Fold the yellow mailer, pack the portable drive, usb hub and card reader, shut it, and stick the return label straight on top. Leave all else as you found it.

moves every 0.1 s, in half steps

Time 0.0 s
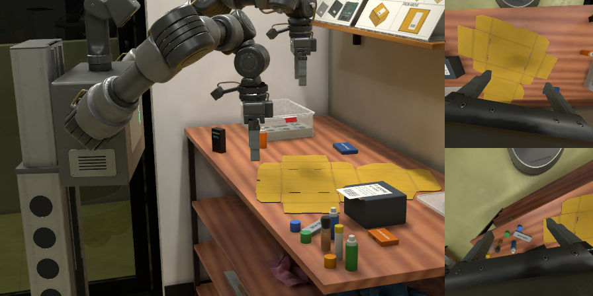C515 R516613633500600500500500600110e481538583 L555589737500600500500500600110e492529754

hold
B505500504
B518500513
B534501524
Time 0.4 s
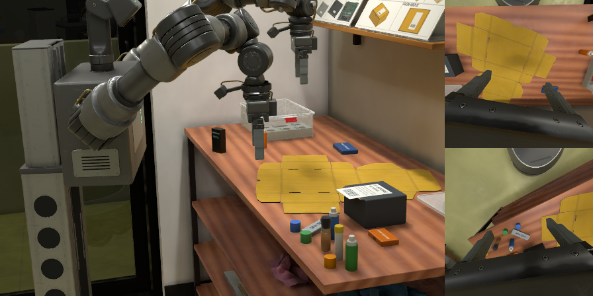C515 R521612635501600500498500600110e485538584 L557587740501600500498500600110e494529755

R511504504 L511508504 B544501531
L512510506 B542501529
B532501521
hold
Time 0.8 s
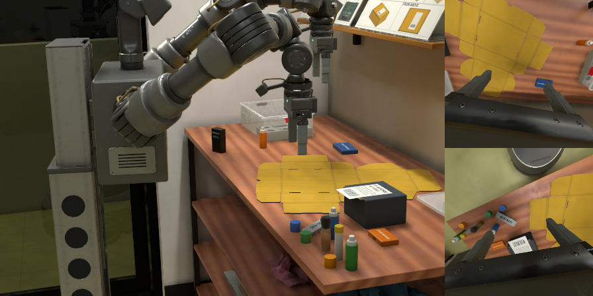C515 R544613646499600500490500600110e511538592 L572590753499600500490500600110e506529763

R485494496 L487490495
hold
hold
L505504502
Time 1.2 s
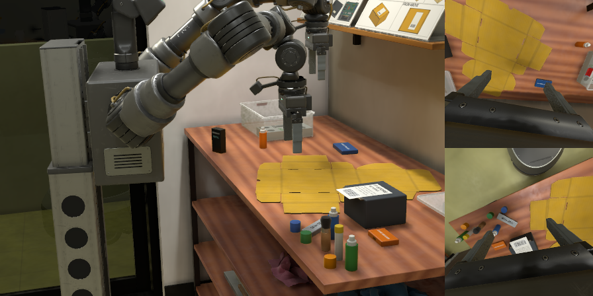C515 R540612645500600500491500600110e511538592 L569588751501600500491500600110e506529763

hold
hold
R495496498
hold
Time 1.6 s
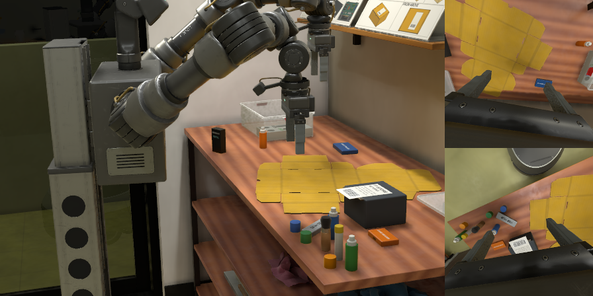C515 R541612645500600500491500600110e511538592 L570588751500600500491500600110e507529763

hold
hold
R501498502 L500498500
R498490501e500490500 L497488499e500490500
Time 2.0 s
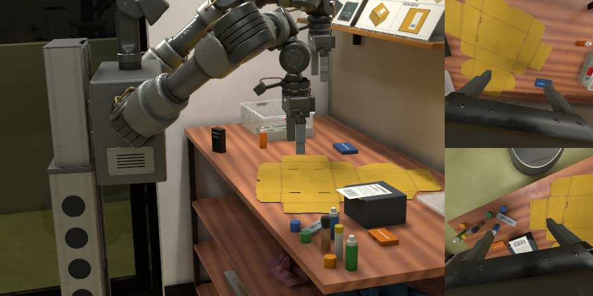C515 R542612645500600500491500600110e511538592 L570588751500600500491500600110e506529763

R497478499e500480500 L497478499e500480500
R500468500e500468500 L500470500e501468502
R500462500e500462500 L501462502e500462500
R500452500e500454500 L501452502e500456496
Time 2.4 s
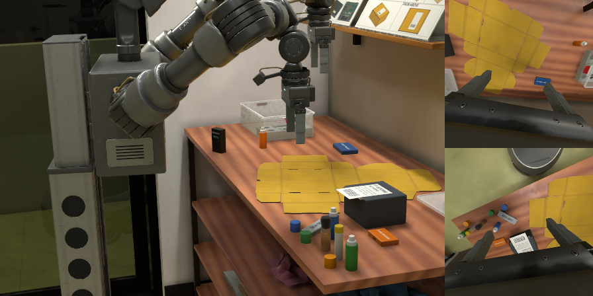C515 R542605645500600500491500600110e511532592 L570581752500600500491500600110e506523763

R498446501e498452501 L500444500e498454490
R500446500e498450501 L499446498e498454490
R500454500e498454501 L500454500e498456496
R500458500e500458500 L500458500e500458500
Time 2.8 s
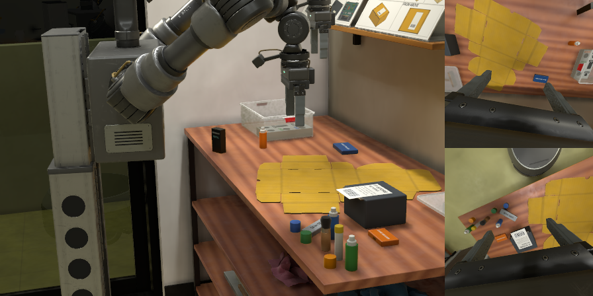C515 R541595645500600500491500600110e510522592 L570571751500600500491500600110e506513761

R500458500e500458500 L500456500e500456500
R500454500e500456500 L500454500e500456500
R500456500e500456500 L498456501e501456502
R500456500e500456500 L500456500e500456500
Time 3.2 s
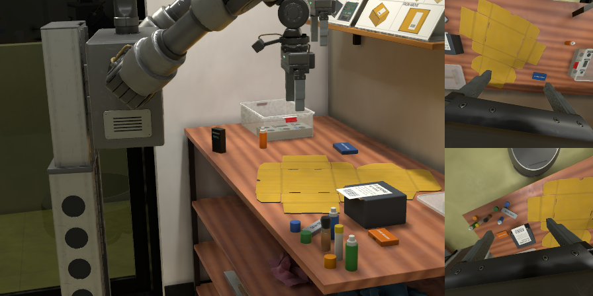C515 R542586645500600500491500600110e510513592 L570562751500600500491500600110e506504761

R500454500e500454500 L500454500e499454498
R500456500e500456500 L500456500e500456500
R500456500e500456500 L500454500e500456500
R498458501e502458499 L498458501e502458504
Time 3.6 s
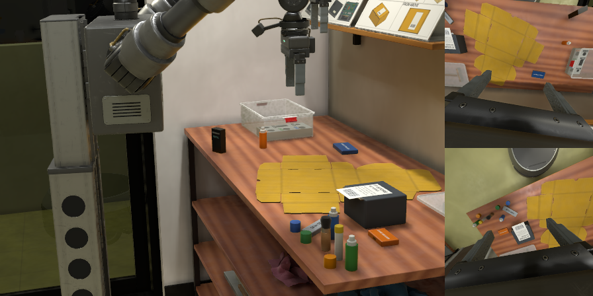C515 R542577645500600500491500600110e510504592 L570553751500600500491500600110e506495761

R498456501e500456500 L500456500e501456502
R500456500e500456500 L500456500e501454502
R500456500e500456500 L500456500e500456500
R500454500e500456500 L500454500e500456500
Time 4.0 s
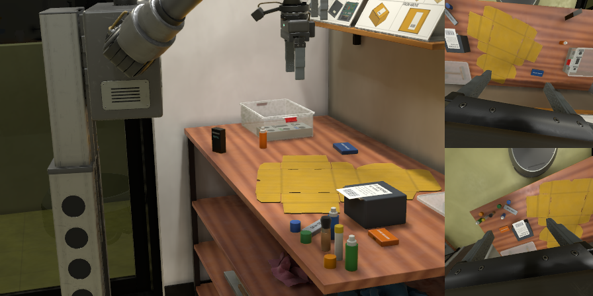C515 R542568645500600500491500600110e510495592 L570544751500600500491500600110e506486761

R500452500e500454500 L500454500e499454498
R500454500e500454500 L500454500e500454500
R500456500e500454500 L498456501e501456502
R500456500e500456500 L498456501e501456502
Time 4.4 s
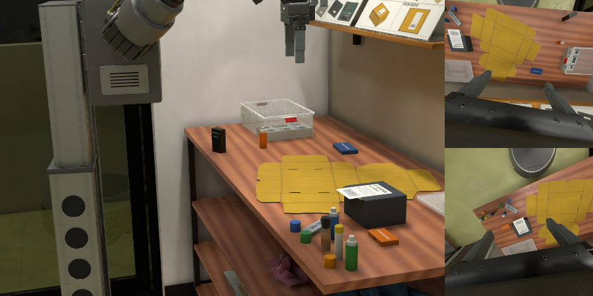C515 R542558645500600500491500600110e510485592 L570534751500600500491500600110e506477761

R498458501e500458500 L500458500e501458502
R498462501e502460499 L500462500e501456506
R500472500e504466498 L500472500e502460514
R500482500e504478498 L500482500e503474512
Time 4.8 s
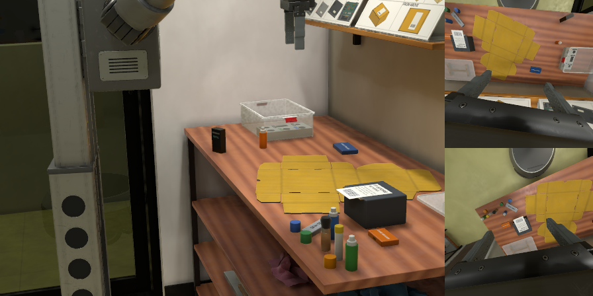C515 R542551645500600500491500600110e511477592 L570527751500600500491500600110e506468762

L501492502
hold
hold
hold
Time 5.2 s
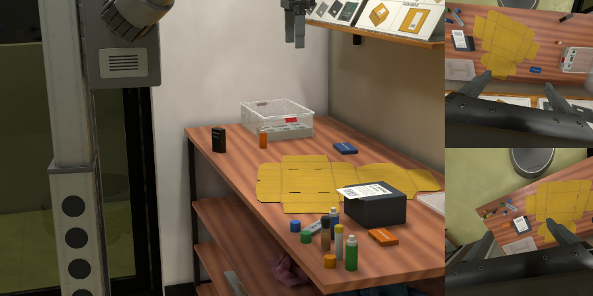C515 R542551645500600500491500600110e511476592 L570527751500600500491500600110e507467763

hold
R509520509499484498460e503494512 L496522500500516500490e495494531
R521546517498464496460e508492523 L492550497501536497500e496496562
R533568524497446495460e524508528 L490578498500556496500e502506579
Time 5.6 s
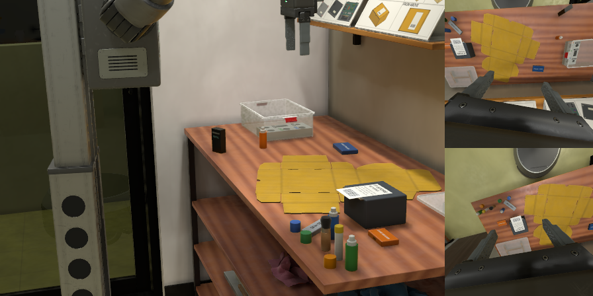C515 R544557647501600499474501597088e512475594 L569534751501600501507499600100e506466769

R541578529498434492460e539526530 L489592496499568494500e510520577
R542584529496428491460 L490596494501574493500e514526566
R541584525496426491460 L491592491501576493500
R539580521496424491460 L489590492504576494500
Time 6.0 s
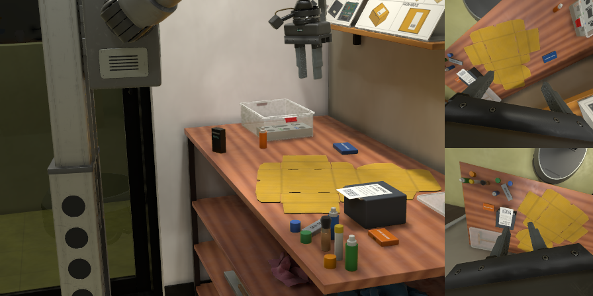C515 R553574653507600499431506572030e521482601 L567553750506600500556497583100e509471782

R539578521493424490463 L488592493504576494500
R538578524491424491500 L488590493504578494500e524542528
R538576524489426492500 L491590495506576493500e528550527
R538576524489426492500 L492588497506574495500e527548516
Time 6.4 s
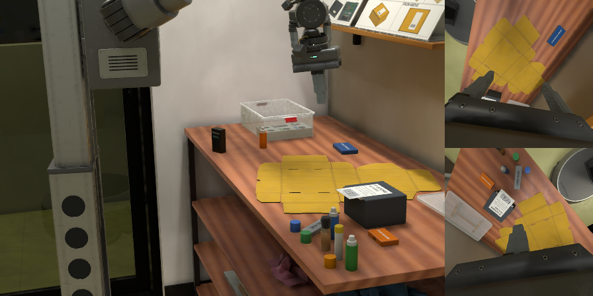C515 R560590657514599498404514526000e529491608 L565572748510599499591491541100e513479788

R537574522489426490500 L491588495508574494500e527552514
R535574519487426491500e532564525 L492586493508576494500e525552510
R534576519485424492500e532572520 L491588491510578493500e527558509
R535578519485424492500e529576519 L492588493510576493500e527558505
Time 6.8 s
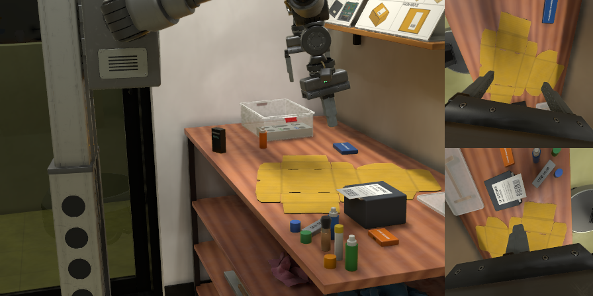C515 R568606662520598498406519472000e536503614 L563590747514599499598486487100e519490790

R536576520485428492500e524570522 L493588494510574493500e523556502
R534580519483426492500e520576524 L491592495512576492500e525568501
R531580519480426492500e516574525 L492590493512576492500e522568500
R531582519479426492500e515568531 L492590493512576492500e521578503
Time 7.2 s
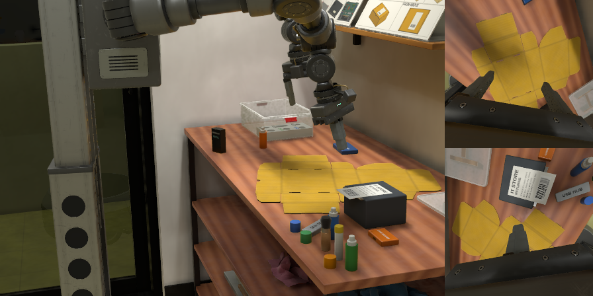C515 R575622666526596498434516427000e540518619 L562609746518598499577485438100e524503790

R530584517479428492500e512574530 L495592494514576493500e519588507
R530588517479428492500e508582525 L495594494514574493500e515592508
R527592516479430492500e505580529 L494596496516576492500e512594503
R522582514481440493500e499572527 L495596494516576492500e504592500
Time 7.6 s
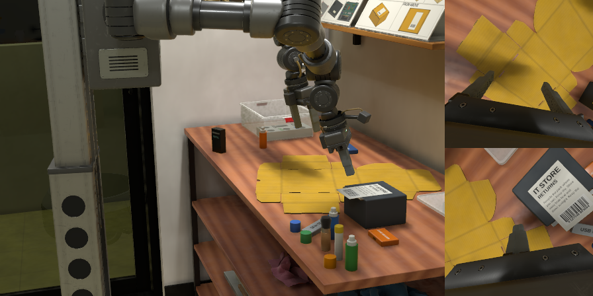C515 R580641669532595498477505403000e542534625 L561629744522597499534491406100e527522791

R515564508484456494500e497562517 L495598494516572492500e505582491
R507538506491474495500e496540506 L495588494514562493500e501578493
Re498514501 L496566495510546493500e498562496
L497536499506524495500e497536499
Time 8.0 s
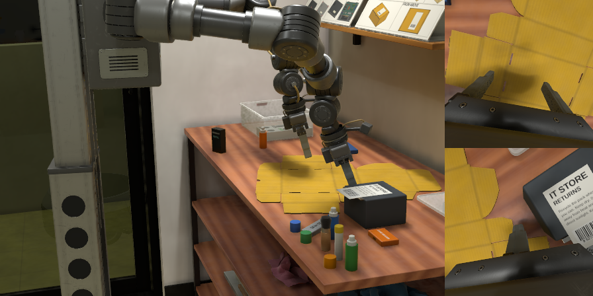C515 R582648670534594498493500400000e541542628 L560645743526597498494500400100e527537790

R500498500 L498514501504510498500
L502500499500502500500
hold
hold
hold
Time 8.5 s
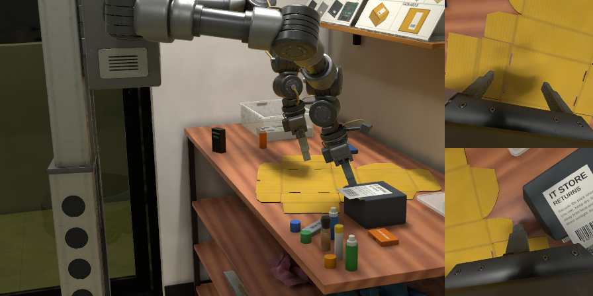C515 R582648670534594498493500400000e541542628 L560646743526597498493500400100e527539790

L498498501
hold
hold
hold
R496526500 L498532501
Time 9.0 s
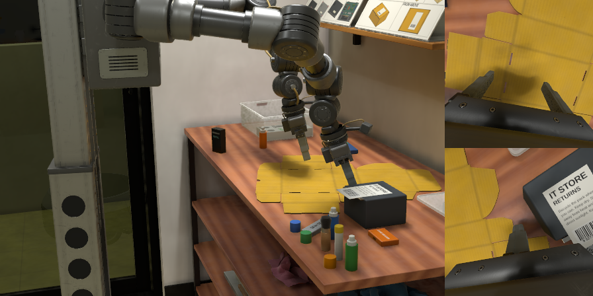C515 R582648670534594498493500400000e541542628 L560646743526597498493500400100e527539790

R494550501500502500500 L496560500e493552499
R493556503 L494564501e489566501
R498536505 L498544501
R498518505 L499528503
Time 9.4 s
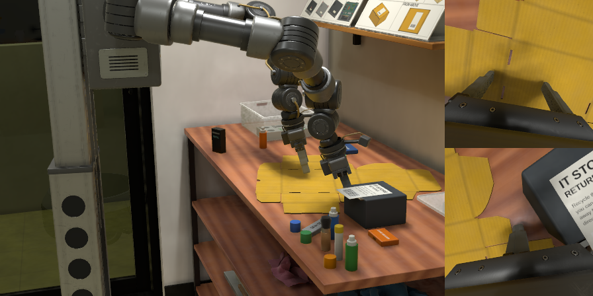C515 R581657671534594497492500400000e540549630 L560657744526597498493500400100e526550789

L500518500
R500500500 L499514498
L499516498
hold
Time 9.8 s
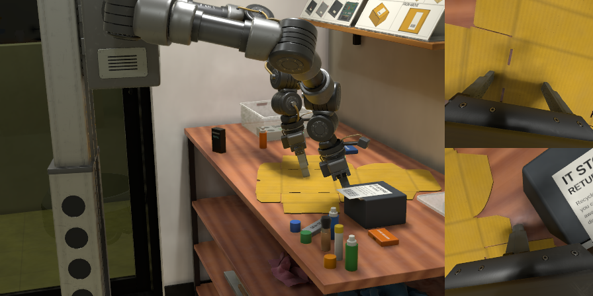C515 R581657671534594497492500400000e540550631 L560659744526596498493500400099e525551789

hold
hold
hold
hold
R504500498
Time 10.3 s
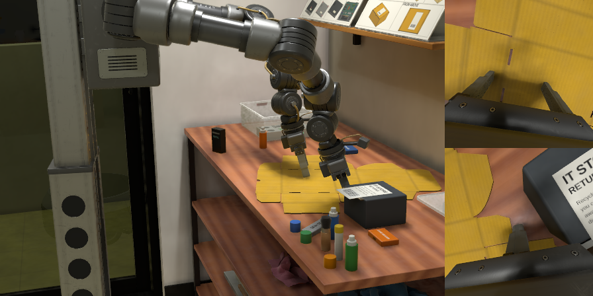C515 R581657671534594497492500400000e540550631 L560659744526596498493500400099e525551789

hold
R504502500
hold
hold
R501508502 L499516498
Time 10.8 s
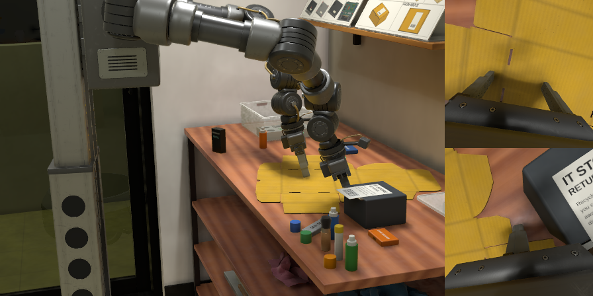C515 R581657671534594497492500400000e540550631 L560659744526596498493500400099e525551789

R503514505 L499518498
R503514512
R503506516
R502502514
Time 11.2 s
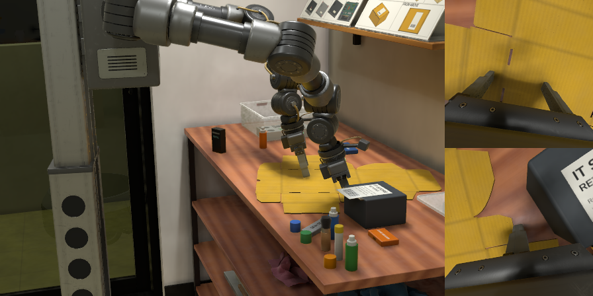C515 R581659673534594497492500400000e540552633 L560659744526596498493500400099e525551789

hold
hold
R503488505
R504476503
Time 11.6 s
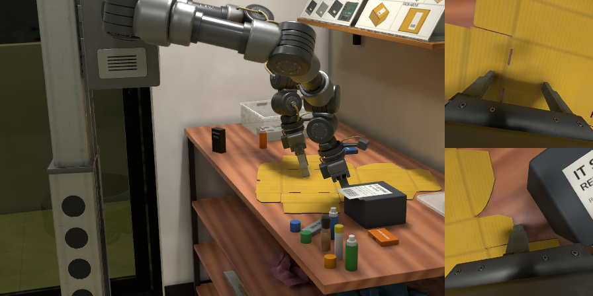C515 R581659673534594497492499400000e540551633 L560659744526596498493500400099e525551789

R503464507
R504468509
R503494501
R501524488
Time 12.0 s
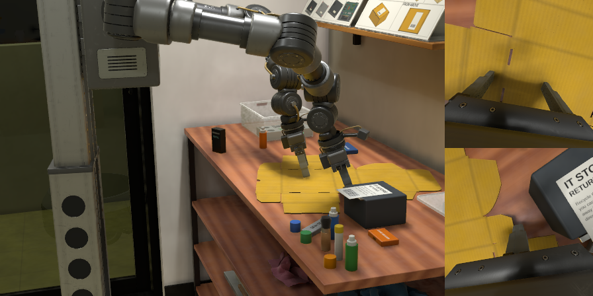C515 R581653674534594497492500400000e541548632 L560659744526596498493500400099e525552789

R502536486
R503532492
R504518503
R502506508
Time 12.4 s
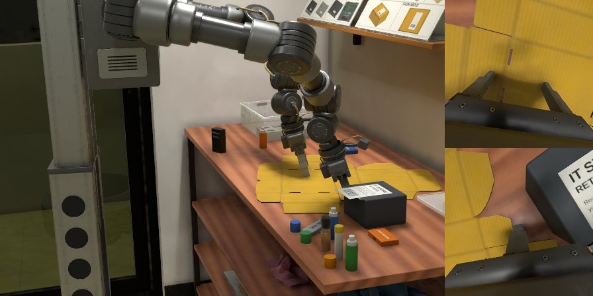C515 R581659672534594497492500400000e540552632 L560659744526596498493500400099e525551789

R502490508507500501500
R503480505515500499500
R502472510521500499500
R504468514523500498500
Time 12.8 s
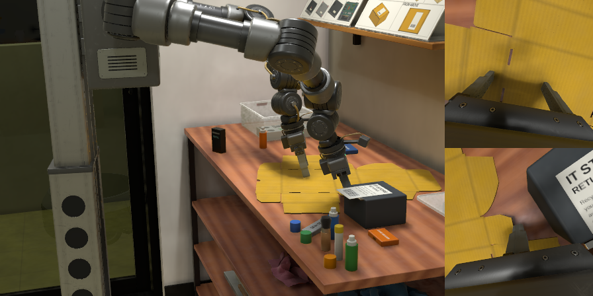C515 R581655673535594505492509401000e540550626 L560659744526596498493500400099e525551789

R505468520526500499500
R505472524526500499500
R506478531523500498500e496492473
R505486539519500498500
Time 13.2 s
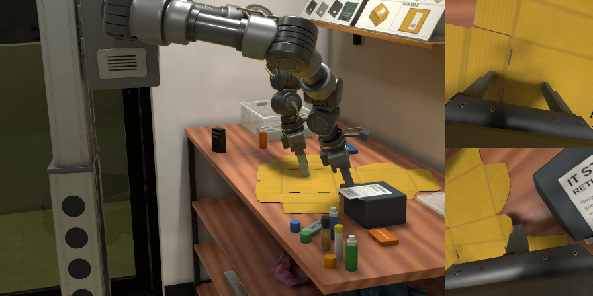C515 R581648678536591521492526404000e538547617 L560659744526596498493500400099e525552789

R507498552511500499500
R510508564
R511522574
R508534578
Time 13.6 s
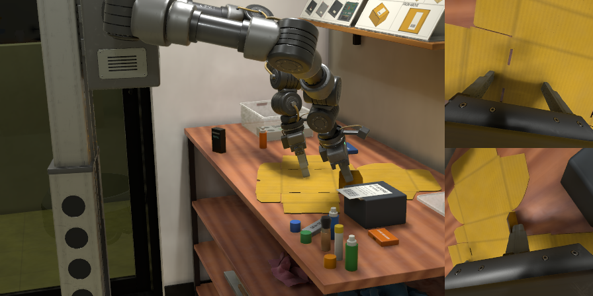C515 R583649690537589526492531405000e540549625 L560659744526596498493500400099e525552789

R508548578
R508548569
R507530543
R504510514
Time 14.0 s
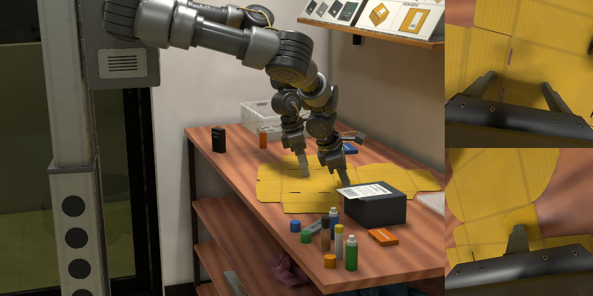C515 R583657703536590526492530405000e538557639 L560659744526596498493500400099e525551789

R500486478497500499500
R499470452492500502500
R499466423483500501500e511452464
R491474411478500504500e510452469
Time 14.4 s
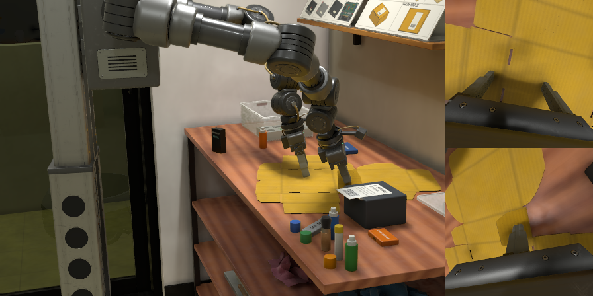C515 R583652695536591521492525403000e540552634 L560659744526596498493500400099e525552789

R459486422480498509500
R427496444486498513500
R409504457490498516500
R407506462492500517500
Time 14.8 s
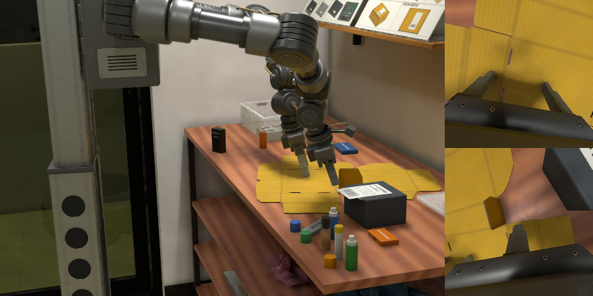C515 R570650682530595511492514401000e540546626 L560659744526596498493500400099e525551789

R407506467492500517500e499492479
R404508470491498518500
R401512478490498516500
R402518489492498517500
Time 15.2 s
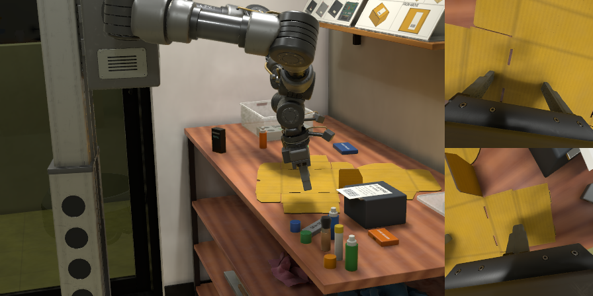C515 R550651675519598505492507401000e540546622 L560659744526596498493500400099e525552789

R398522495492498517500
R403522497492500517500e500518524
R422526499493500512500
R447530501495500509500
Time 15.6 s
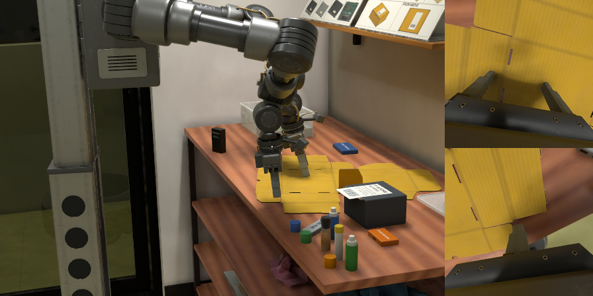C515 R531655674509600500492501400000e540550626 L560659744526596498493500400099e525551789

R473530504498500505500
R490528502
R503516505
R503508507
